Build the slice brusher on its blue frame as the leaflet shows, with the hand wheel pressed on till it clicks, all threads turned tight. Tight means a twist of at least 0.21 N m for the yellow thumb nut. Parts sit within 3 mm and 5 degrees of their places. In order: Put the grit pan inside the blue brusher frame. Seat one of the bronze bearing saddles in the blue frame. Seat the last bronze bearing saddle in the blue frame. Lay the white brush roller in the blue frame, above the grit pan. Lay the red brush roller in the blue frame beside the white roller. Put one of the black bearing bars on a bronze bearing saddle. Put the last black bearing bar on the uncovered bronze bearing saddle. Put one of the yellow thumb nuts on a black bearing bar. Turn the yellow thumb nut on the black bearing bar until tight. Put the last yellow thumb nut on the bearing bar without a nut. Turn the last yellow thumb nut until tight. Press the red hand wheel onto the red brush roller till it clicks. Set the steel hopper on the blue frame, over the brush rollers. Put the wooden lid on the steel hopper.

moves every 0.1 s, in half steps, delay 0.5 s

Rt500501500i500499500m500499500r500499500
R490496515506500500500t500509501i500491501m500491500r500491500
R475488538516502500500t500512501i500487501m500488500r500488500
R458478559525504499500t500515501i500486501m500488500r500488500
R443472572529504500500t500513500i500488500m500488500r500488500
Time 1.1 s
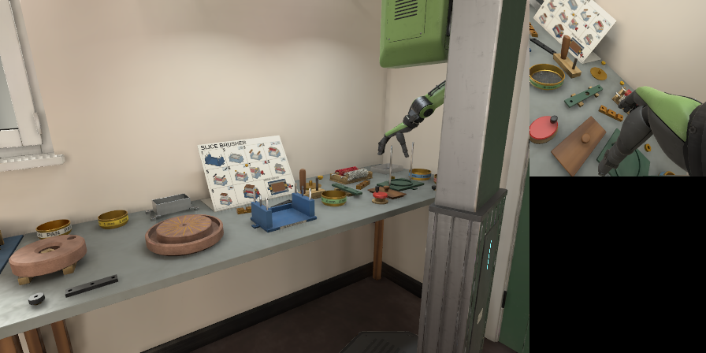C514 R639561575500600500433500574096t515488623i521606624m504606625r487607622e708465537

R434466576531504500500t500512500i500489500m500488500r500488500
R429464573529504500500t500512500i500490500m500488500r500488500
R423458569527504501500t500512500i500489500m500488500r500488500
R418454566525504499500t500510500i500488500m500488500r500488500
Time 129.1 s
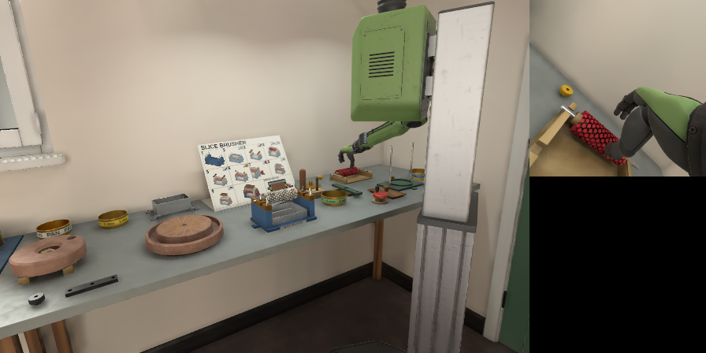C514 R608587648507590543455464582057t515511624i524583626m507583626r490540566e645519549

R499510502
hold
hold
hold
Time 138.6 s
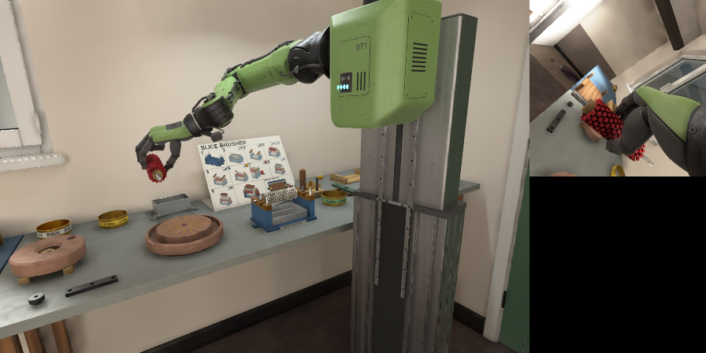C514 R424536446451585517418461459037t515518625i524570625m507571625r490544556e477482519

B575502500
B577502499
B578501497
B577501496
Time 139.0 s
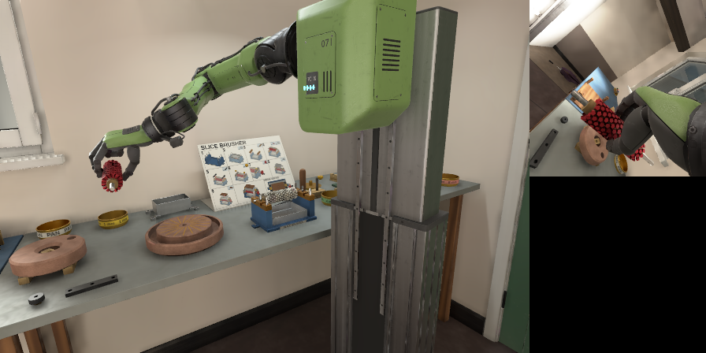C514 R403536428451585517418461458037t515518625i524570625m507571625r490544556e455482502

B576501497
R502498501 B576501498
B575501497
B572501497
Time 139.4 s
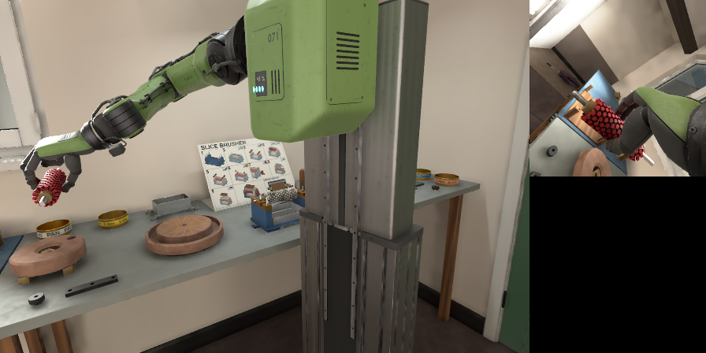C514 R375536406450585516418461457037t515518625i524570625m507571625r490544556e424482477

B569501498
B566501498
B563500497
B559500497
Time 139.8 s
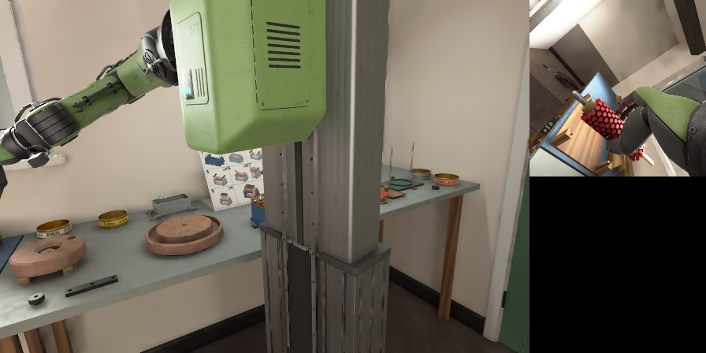C514 R353536389451585516418461458037t515518625i524570625m507571625r490544556e405482463

B554500498
B548500500
B543500499
B538500499
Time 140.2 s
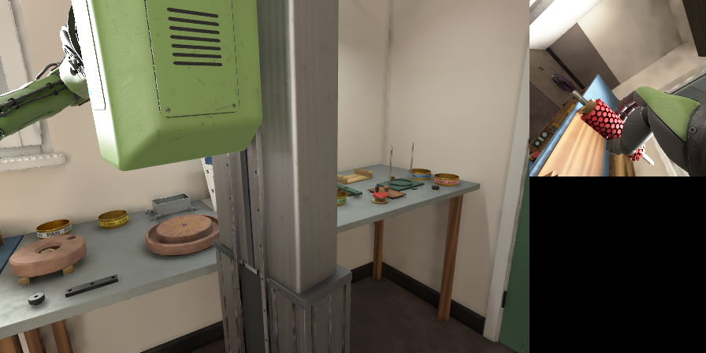C514 R330536371451585516418461458037t515518625i524570625m507571625r490544556e382481445

B532500499
B525500499
B519500499
B512500500
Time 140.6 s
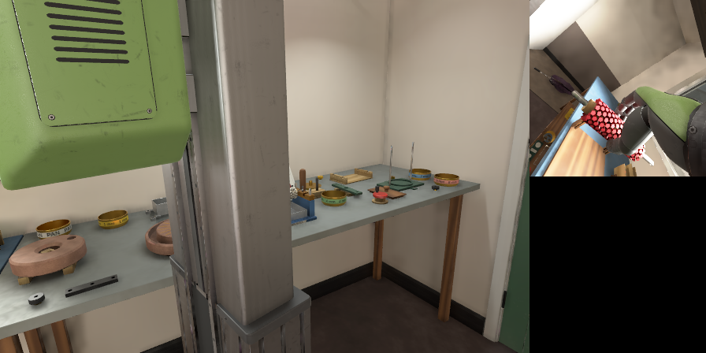C514 R312536357451585517418461458037t515518625i524570625m507571625r490544556e365481431

B506500500
B501500499
B500500495
B500500489
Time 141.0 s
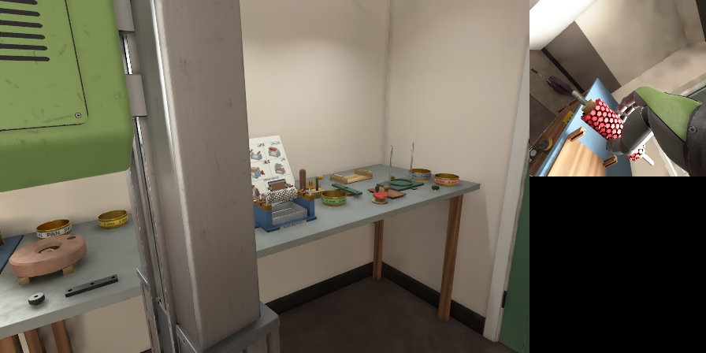C514 R300536348451585517418461458037t515518625i524570625m507571625r490544556e352481422

B500500482
B500500475
B500500468
R502498501 B500500462
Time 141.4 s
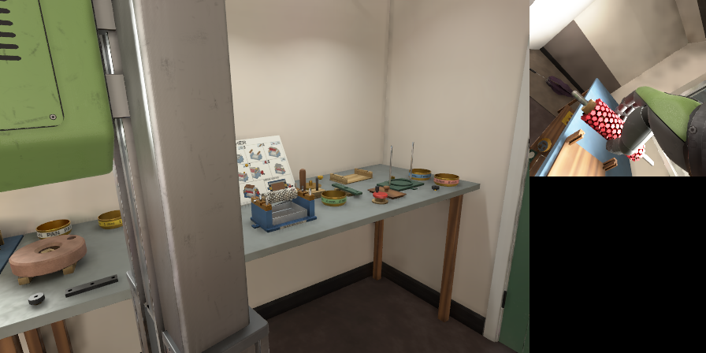C514 R299536348451585517418461459037t515518625i524570625m507571625r490544556e352481422

B500500457
B500500452
B500500447
R502500501500502500500 B500500441
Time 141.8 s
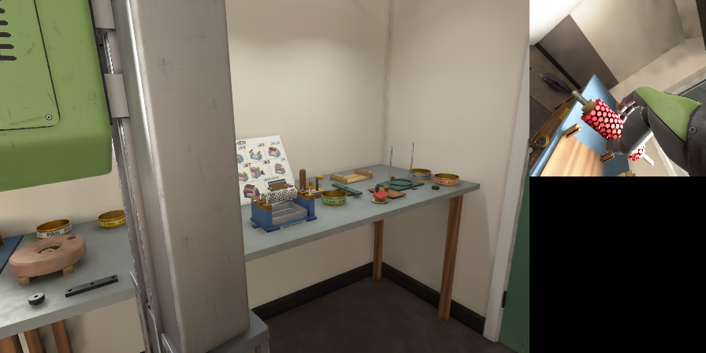C514 R300536357452585520416461463037t515518625i524570625m507571625r490544556e358481428

R502498501 B500500437
B500500432
B500500429
B501500425
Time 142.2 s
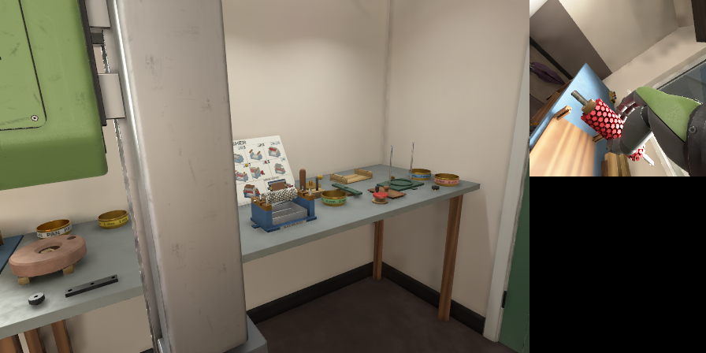C514 R303536372454585525412461473037t515518625i524570625m507571625r490544556e367481436

B501500422
B500500418
R502500499 B500500415
B500500414
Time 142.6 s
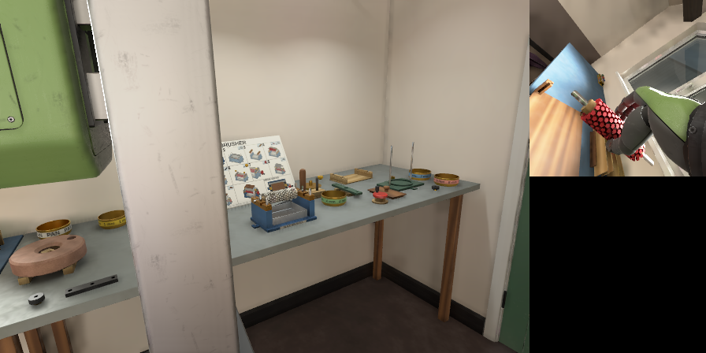C514 R313536398460585533409461490037t515518625i524570625m507571625r490544556e387481448

R502498499 B500500412
B500500411
B500500410
B500500410
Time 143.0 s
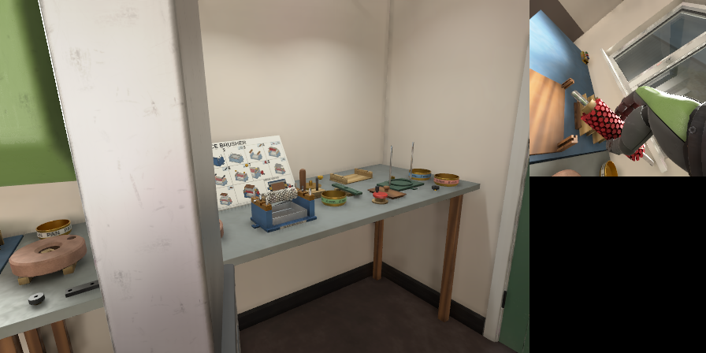C514 R330536426468585541409461510037t515518625i524570625m507571625r490544556e414481458

B500500410
B500500410
B500500411
B500500412
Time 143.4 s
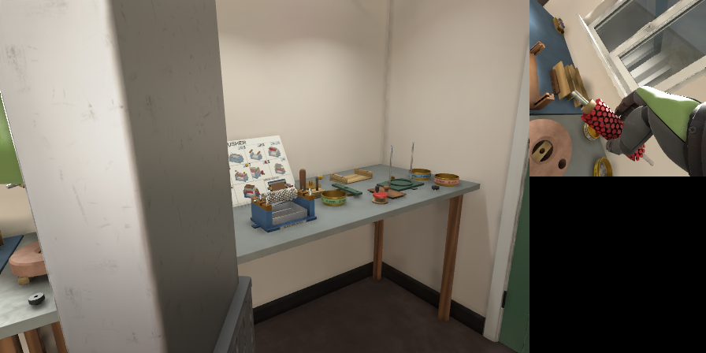C514 R361536454481585548415461536037t515518625i524570625m507571625r490544556e455480462

B500501414
B500501415
B501501419
B501501422
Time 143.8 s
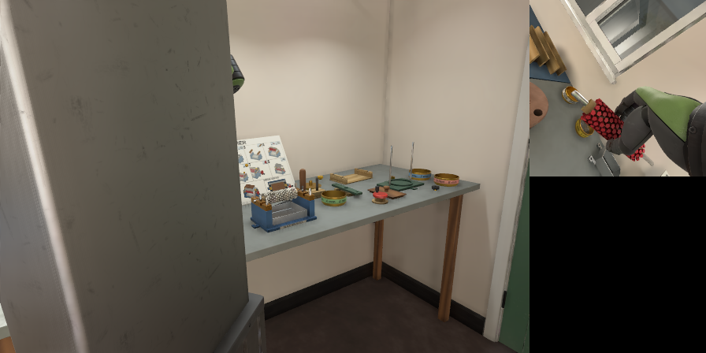C514 R395536472494585552427461556037t515518625i524570625m507571625r490544556e487480456

B500501425
B500501428
B500501433
B500501438
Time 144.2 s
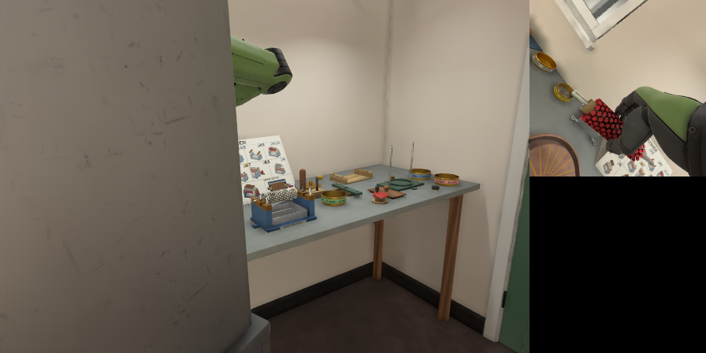C514 R427536480505585552441461571037t515518625i524570625m507571625r490544556e509480446

B500501442
R498498499i500492498m498490497 B501501447
Re503510495 B501501452
Re503512495 B500501457
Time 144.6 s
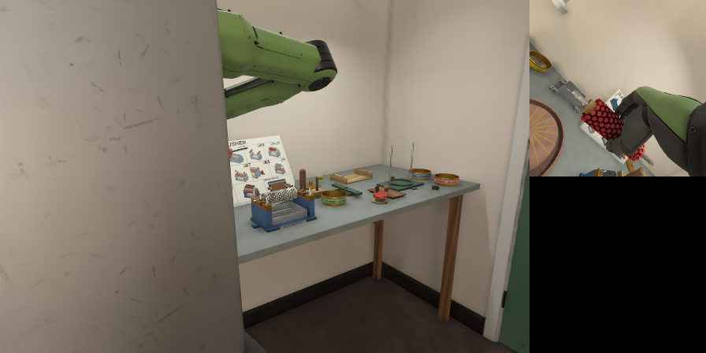C514 R462536480518585549460461583037t515518625i524570625m507571625r490544556e537480425

Re502516493 B500501462
Re502516493 B500501469
R498500499e502518491 B501501475
Re502520491 B500501481
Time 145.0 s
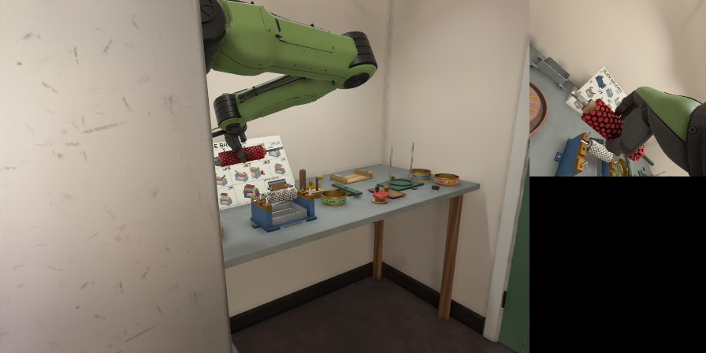C514 R486536476525585545474461588037t515518625i524570625m506571625r490544556e550480410

B500501487
R498498501500498500500 B500501494
Re501506496
Re500514494
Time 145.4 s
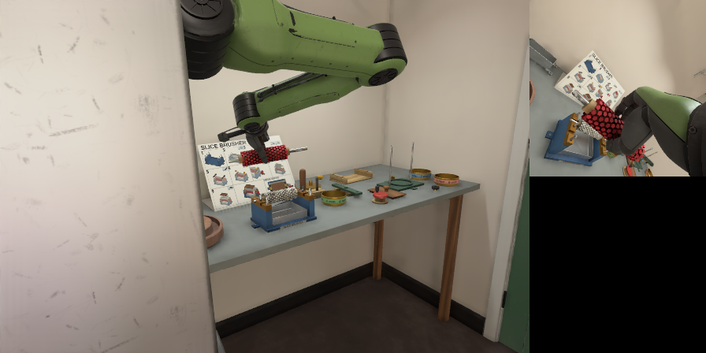C514 R500536471529585543482461590037t515518624i524571625m505571625r490544556e556480402

Re501510496
Re501500502
R499498498e501500504
Re501500502
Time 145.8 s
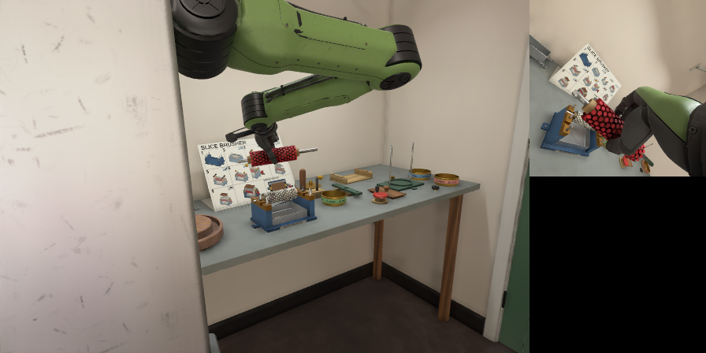C514 R505536469531585542485461591037t515518624i524571625m505571625r490544556e559482396

Re501500502
Re501500502
Re501500502
Re501500502
B500500500
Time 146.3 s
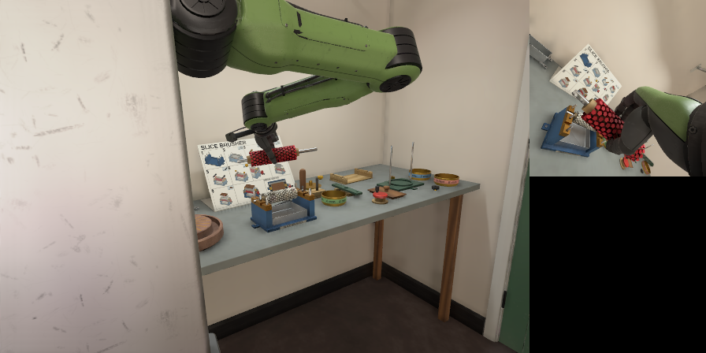C514 R505536469531585542485461591037t515518624i524571625m505571625r490544556e559483395

hold
R501500504
R507508525501496502500
R514520550501494504500
R523530570504490507500
R530536579506488509500
R533540584509486510500
R535544582511484509500
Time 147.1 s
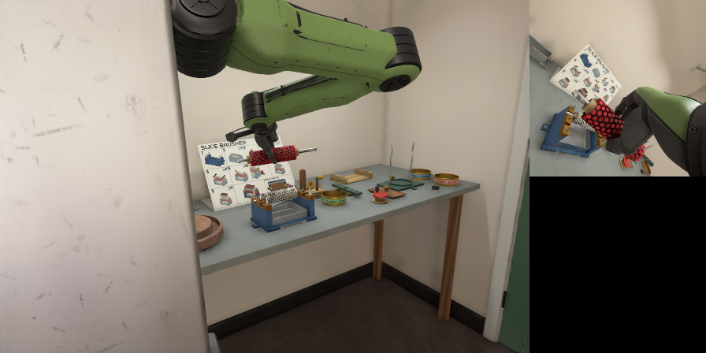C514 R505536470530586542485461591037t515518624i524571625m505571625r490544556e559483396

R534552580513482511500t500522495m501490497
R533560574517480510500
R528570565520480511500
R519576555524480512500
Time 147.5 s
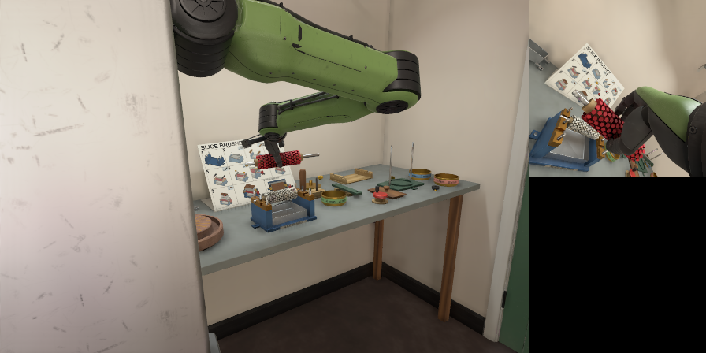C514 R510543484523586546481458589037t515518624i524571625m505571625r490544556e558493392

R505578540525482510500
R492570525523484508500
R485554512518488505500
R485536506514492505500
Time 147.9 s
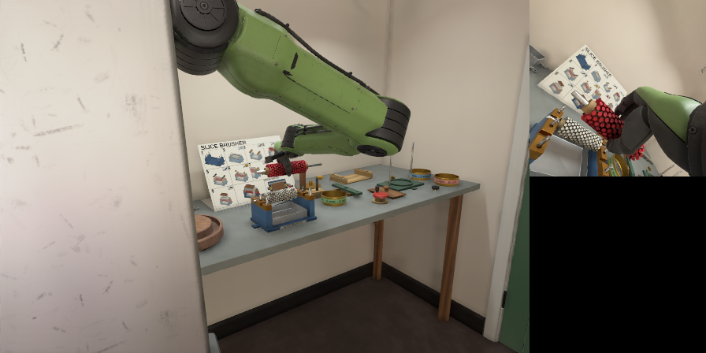C514 R517555500510582556473448581037t514519624i525570625m507571626r490544556e552512388

R490518503
R496506501502498501500
Rt502522495i498491499
R500498500500500500500
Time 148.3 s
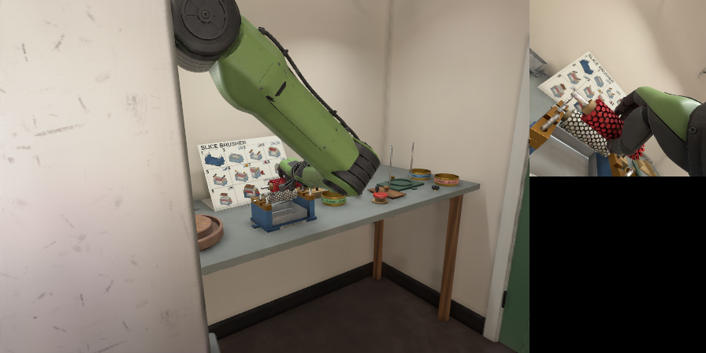C514 R517571508497571570468433567037t514519624i525570625m507571626r490544556e536532389

R500498500
hold
hold
R499500498496504499500
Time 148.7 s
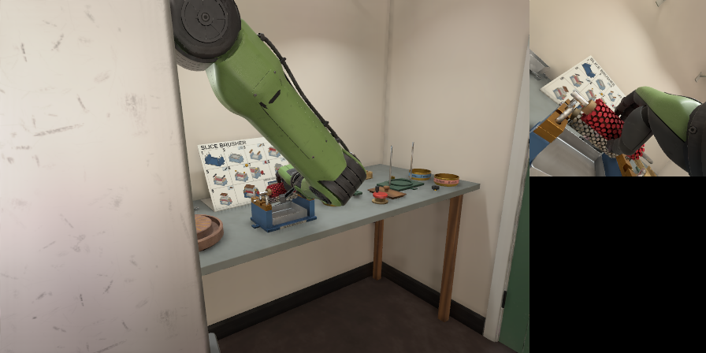C514 R516573508494569573467430564037t514519624i525570625m507571626r490544556e533534390

R498502499491508498500
R498504499
R498508499
R499510498t503522495i499491498
R500510500501500502500
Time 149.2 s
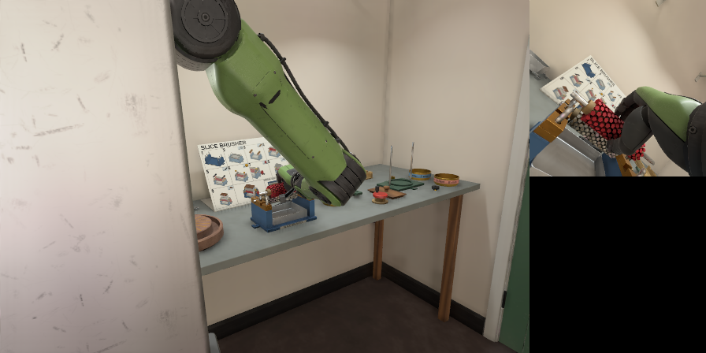C514 R516573508495569573467430564037t514519624i524570626m507571626r490544556e533534390

R500510500
R498508499
R499508498502500499500
R500508500
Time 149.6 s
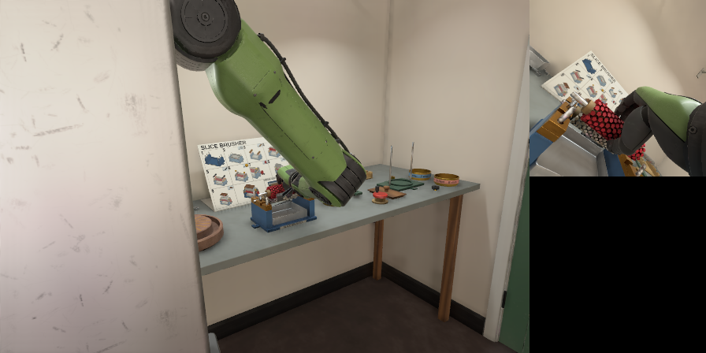C514 R516575508498571570469433567037t514519624i524570626m507571626r490544556e532535389

R500510500
R498510501
R499510498502500501500
R499508498
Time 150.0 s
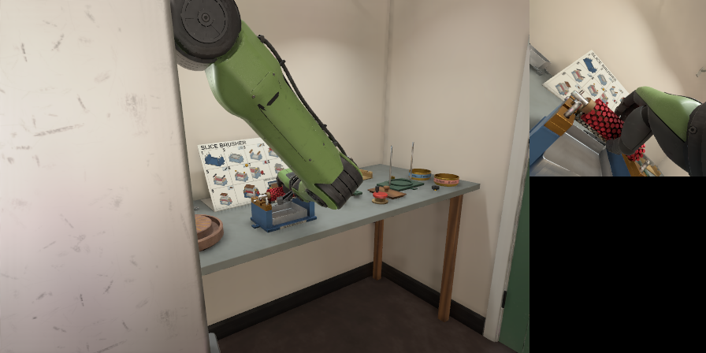C514 R516577508497571570470432567037t515518625i524571626m507571626r490544556e531536390

R500510500
R500510500
R500510500
R499514498500500500500
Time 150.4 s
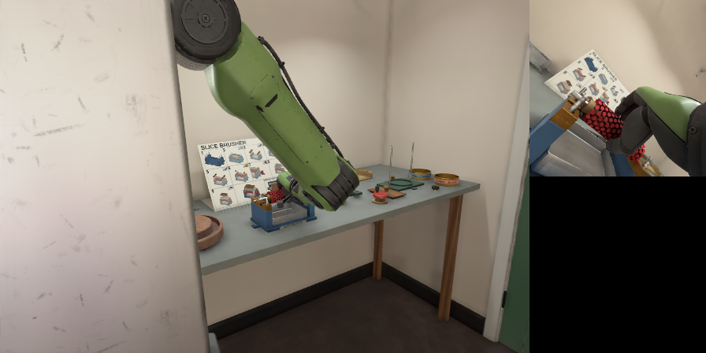C514 R516579508497570571470432567037t515518625i524571626m507571626r490544556e529537390

R499516498501500502500
R500500500498500501500
Rt501520495i499488497m499487496
hold
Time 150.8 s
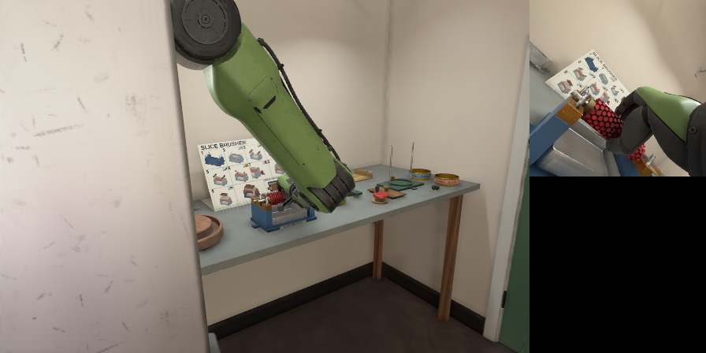C514 R516581508496570572470431566037t516519624i524571626m507571626r490544556e528538391

R500500500
hold
hold
R500498500
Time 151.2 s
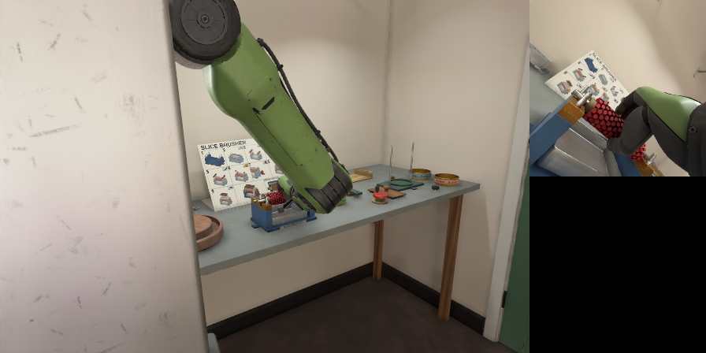C514 R516581508496569572471430565037t515520624i524572626m507572626r490544556e528538391

R500494500
R502494499505496503500
R503496497512492507500
R503498495514490506500i499490498m500490497
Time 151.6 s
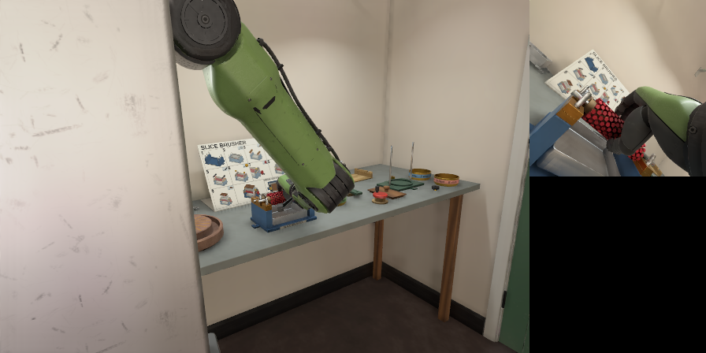C514 R516581508496570572470431566037t515519624i524571626m506571626r490544556e528538391

hold
R499500498
R500504500502500499500
R500508500502500501500
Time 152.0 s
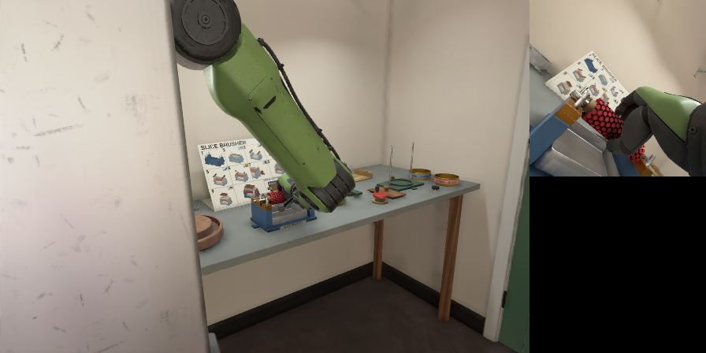C514 R516580508493567574470428562037t515519624i524571626m506571626r490544556e528538391

R498508501502500501500
R500508500502500501500
R500508500
R499510498502500501500
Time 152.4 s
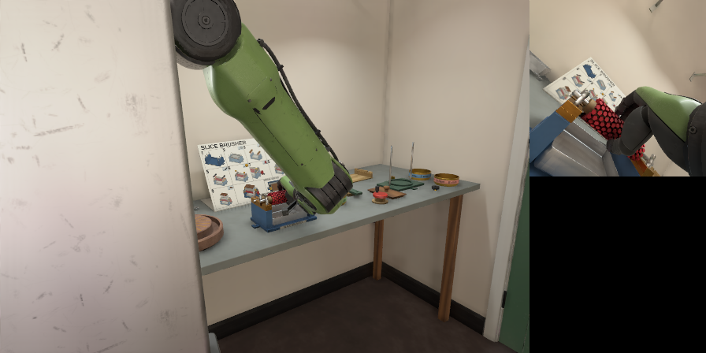C514 R516581508490564576470425559037t515519624i524571626m507571626r490544556e527538392

R499510498504500501500
R500508500
hold
hold
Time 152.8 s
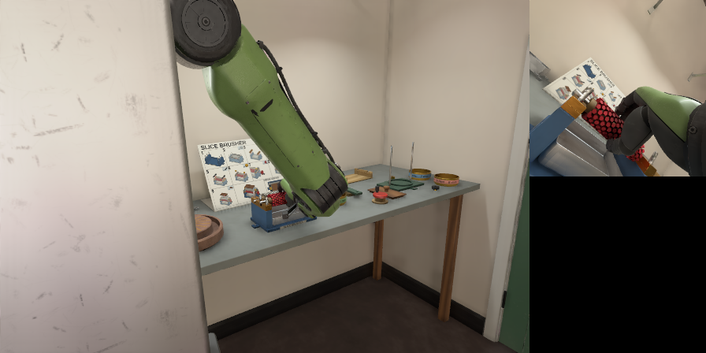C514 R516583508490562578471424557037t515519624i524571626m507571626r490544556e525539393

R500500500
R500500500
hold
hold
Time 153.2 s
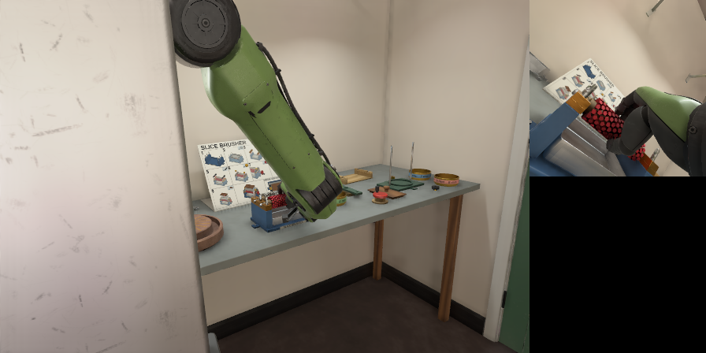C514 R516584508489560579471422556037t515519624i524571626m507571626r490544556e523540394

Rt502518497i499491498m499490497
R500502500t501508499i499496499m500496499
Rt500499500i500501500m500501500
R502504499t500498500i500502500m500502500
Rt500497500i500503500m500503500
R500502500t500496500i500503500m500503500
Rt500496500i500507499m500507499r500498504
Rt500498500i500505499m500505499r500497506
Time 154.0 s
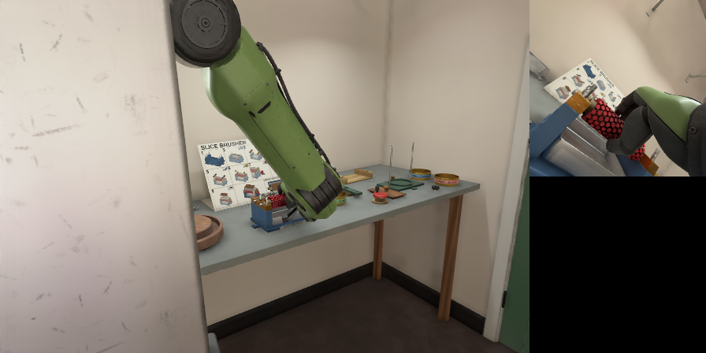C514 R516584508489561579471422556038t515519624i524572626m507572626r490544556e523540394

Rm500502499r500497507
Ri499500500r500499505
Rr500500504
Rt500501500
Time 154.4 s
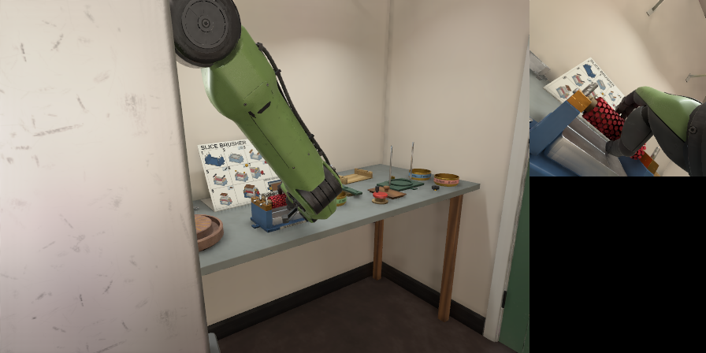C514 R516584508489561579471422556048t515514624i524577626m507577626r490543557e523540394

hold
hold
R499498498
R504486491498496501500
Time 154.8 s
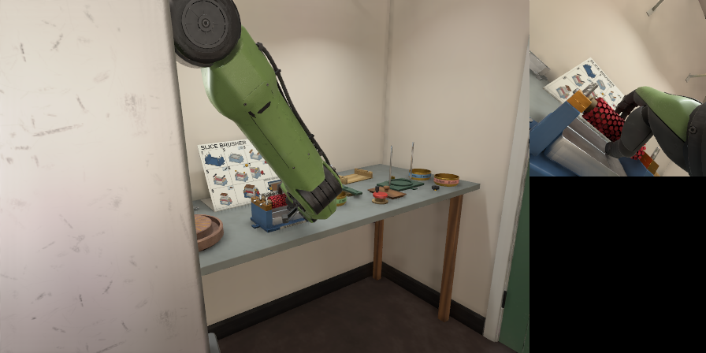C514 R516584508489561579471422556051t515514624i524580625m507580625r490540564e523540394

R509470479496492499500
R515446471494486500500
R520426468492482500500
R525402479494478502500
R528384495497476503500
R520372505495474504500
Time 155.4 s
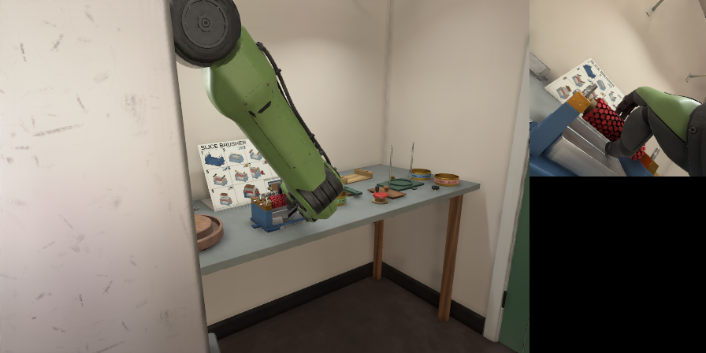C514 R516583507489561578470423556050t515514624i523579625m507580625r490540566e525539393

R509372510493476504500
R492398525489496507500
R479434543489522511500
R469490548487544514500
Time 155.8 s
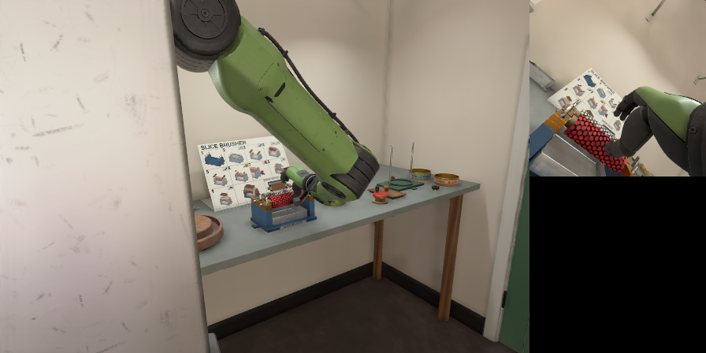C514 R520569501480565573464425556050t515514624i523579625m507579625r490540566e540529387

R468538542485558514500
R454574527479560514500
R436588515472556512500
R413588501466546511500
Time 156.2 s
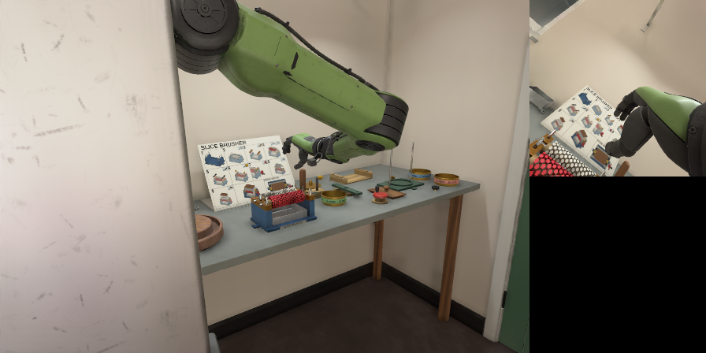C514 R521543505469568566461427557050t515514624i523579625m507579625r490540566e553508392

R397578489461534511500
R388562477459524509500
R385548467459516509500
R381534460461508511500
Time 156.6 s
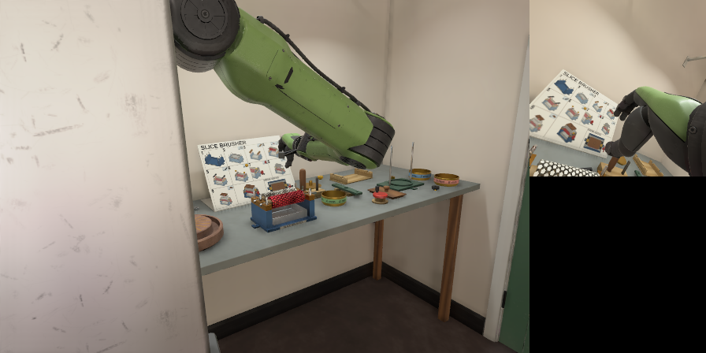C514 R514552512488574566494433574050t515514624i523579625m507579625r490540566e539528393

R380524456461502511500
R384514453463498508500
R390504453467496507500
R408500459473494507500
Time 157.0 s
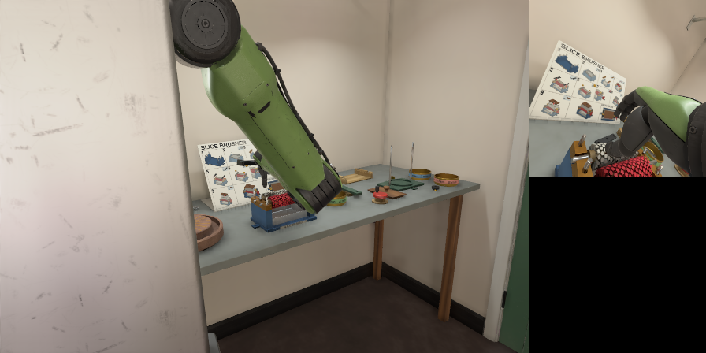C514 R497566510495587548516453587050t515514624i523579625m507579625r490540566e520541395

R428496466479494506500
R457496479486496504500
R481498491
hold
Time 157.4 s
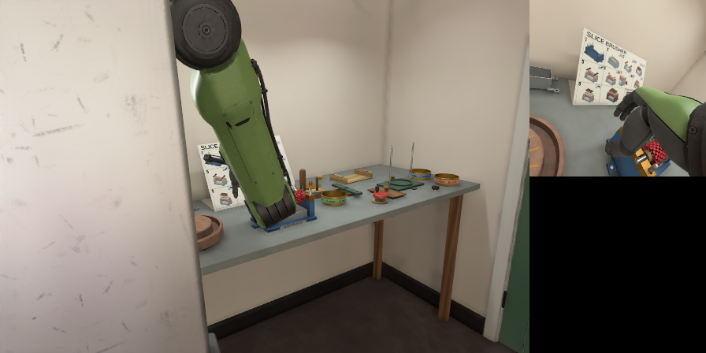C514 R472571500489597524521479596050t515514624i523579625m507579625r490540566e499548399

hold
hold
Rt500498501i500503501m499497499
Rt500491502i498511502m498484492
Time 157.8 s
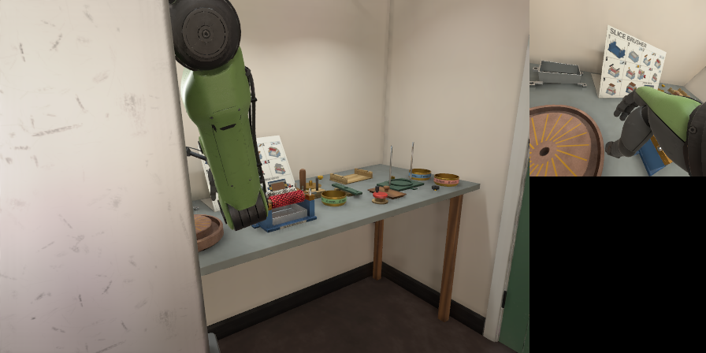C514 R457571493485599507518495598050t515514624i523579625m507579625r490540566e487549400

Rt500482500i494519500m498469474
Rt500478498i494521498m500469457
Rt501483497i496515497m500482465
Rt500490498i496507498m501495481
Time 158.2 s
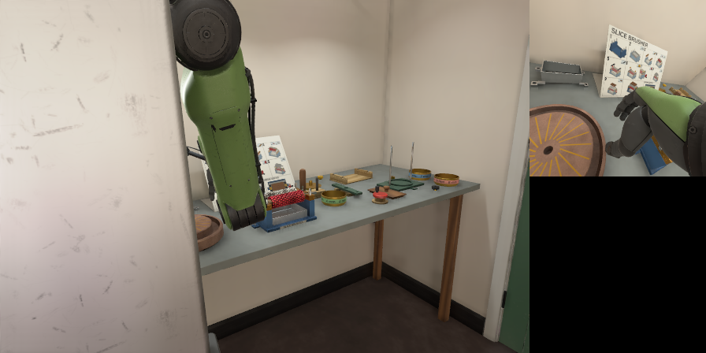C514 R457571493484599507518496598050t515514624i523580625m507579625r490540566e487550400

Rt500496499m501499491
hold
Rm500500496
B497500505
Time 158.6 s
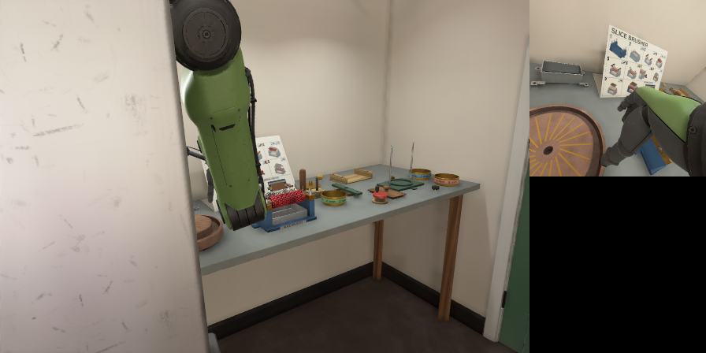C514 R457571493484598507518495598067t515492624i518604625m505544584r490540566e487550400

B492500515
B484500529
R498496499 B477499541
R497496497 B471499553
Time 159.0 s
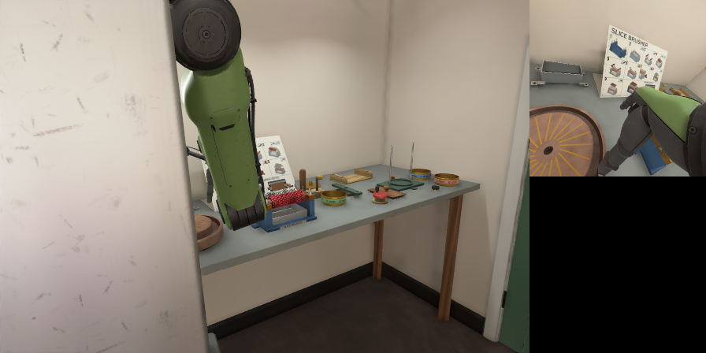C514 R457571493484598507518495598071t515488623i515606624m506543575r490540566e487550400

B466498563
R499500498 B461497570
B458497576
R499498498500498500500 B456497578
